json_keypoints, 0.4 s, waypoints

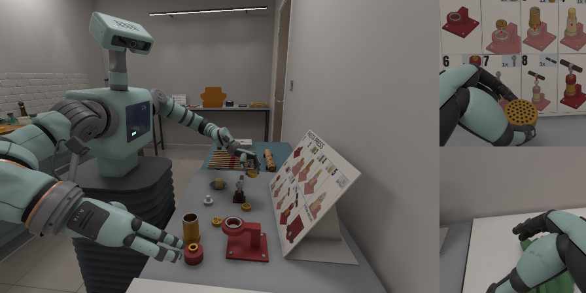R 381 -518 277, 35 61 -71, 87 -50 0, 81, tips 13 -10 103, 18 89 104, 3 90 105. L 540 12 135, 20 -69 -69, -96 -27 -1, 21, tips 13 -16 104, 13 -61 105, 5 -38 53. Base. Camera 514 -765 499, -12 94 -32, 99 13 -2
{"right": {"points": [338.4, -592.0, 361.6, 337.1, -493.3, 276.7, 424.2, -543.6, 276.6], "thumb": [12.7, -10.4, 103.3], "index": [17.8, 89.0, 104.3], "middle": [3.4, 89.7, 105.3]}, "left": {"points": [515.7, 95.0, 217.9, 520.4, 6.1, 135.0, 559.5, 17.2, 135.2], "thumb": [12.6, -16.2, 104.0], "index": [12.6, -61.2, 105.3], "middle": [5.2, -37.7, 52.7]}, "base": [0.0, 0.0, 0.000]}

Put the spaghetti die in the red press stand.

{"right": {"points": [338.2, -591.8, 361.7, 336.8, -493.2, 276.8, 424.0, -543.4, 276.7], "thumb": [12.6, -10.3, 103.3], "middle": [3.4, 89.6, 105.3]}, "left": {"points": [499.1, -44.1, 213.9, 494.7, -131.6, 130.8, 519.9, -129.1, 130.8], "thumb": [13.9, -29.4, 101.3], "index": [14.9, -47.6, 102.3], "middle": [5.2, -37.7, 52.6]}, "base": [-0.1, 0.0, 0.000]}
